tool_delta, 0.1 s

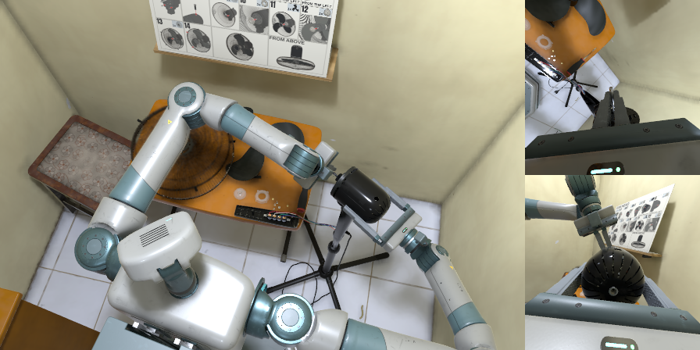R 247 1272 545, -70 -5 72, 72 -1 70, 108. L 162 1275 634, 37 86 34, 61 -50 61, 7. Base. Camera 2259, -3 90 44, 100 3 0

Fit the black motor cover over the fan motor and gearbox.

R501500502500500500495 L500500500500500500493 B500500500
